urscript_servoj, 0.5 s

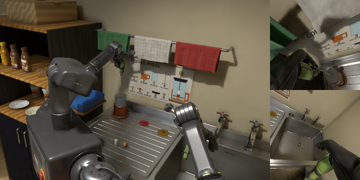R joints 88 59 -53 122 -105 102 -125, 437 -242 288, 0 0 -100, 100 0 0, 96, tips 15 -12 123, 21 106 124, 4 106 125, -13 107 122, -28 104 102. L joints 102 46 -64 39 47 -86 29, 611 563 316, 0 1 -100, -72 -70 -1, 0, tips 16 -38 124, 16 -54 126, 6 -45 63, -10 -42 56, -22 -42 51. Torso joints 460. Base. Camera -174 -671 832, 54 74 -40, 82 -57 4
servoj([1.5398, 1.0222, -0.9200, 2.1210, -1.8334, 1.7823, -2.1835]) # right
rq_move(0) # right
set_thumb([0.015, -0.012, 0.123]) # right
set_index([0.021, 0.106, 0.124]) # right
set_middle([0.004, 0.106, 0.125]) # right
set_ring([-0.013, 0.107, 0.122]) # right
set_little([-0.028, 0.104, 0.102]) # right
servoj([1.7843, 0.7976, -1.1141, 0.6828, 0.8201, -1.5004, 0.5114]) # left
rq_move(255) # left
set_thumb([0.016, -0.038, 0.124]) # left
set_index([0.016, -0.054, 0.126]) # left
set_middle([0.006, -0.045, 0.063]) # left
set_ring([-0.010, -0.042, 0.056]) # left
set_little([-0.022, -0.042, 0.051]) # left
set_torso([0.460])
set_base([0.000, 0.000, 0.0000])

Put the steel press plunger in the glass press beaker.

servoj([1.7341, 0.8318, -1.1038, 0.7502, 0.8277, -1.4939, 0.5469]) # left
set_thumb([0.018, -0.052, 0.119]) # left
set_index([0.019, -0.039, 0.120]) # left
set_ring([-0.011, -0.042, 0.056]) # left
set_little([-0.022, -0.042, 0.050]) # left
set_base([0.000, 0.000, -0.0002])
